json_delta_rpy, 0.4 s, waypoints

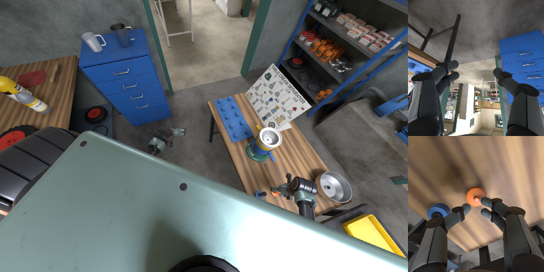R 331 -352 56, 0 -3 -100, 17 -99 3, 17, tips 0 -18 145, 12 17 146, -12 16 146. L 448 346 136, 58 15 -80, -26 97 0, 63, tips 0 41 146, 12 -39 147, -12 -39 147. Base. Camera 111 23 904, 42 17 -89, 37 -93 0

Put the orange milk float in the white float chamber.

{"right": {"position": {"x": -0.9, "y": -0.5, "z": -23.2}, "rotation": {"roll": -0.5, "pitch": -0.1, "yaw": 0.0}, "grip": 0.07, "thumb": {"thumb_x": 0.0, "thumb_y": 6.5, "thumb_z": 0.5}, "index": {"index_x": 0.0, "index_y": -5.5, "index_z": 0.4}, "middle": {"middle_x": 0.0, "middle_y": -6.1, "middle_z": 0.5}}, "left": {"position": {"x": -0.2, "y": -0.1, "z": 0.1}, "thumb": {"thumb_x": 0.0, "thumb_y": 0.2, "thumb_z": 0.0}, "index": {"index_x": 0.0, "index_y": -0.3, "index_z": 0.0}, "middle": {"middle_x": 0.0, "middle_y": -0.3, "middle_z": 0.0}}, "base": {"forward": -0.1, "left": 0.0, "turn_left": 0.0}}
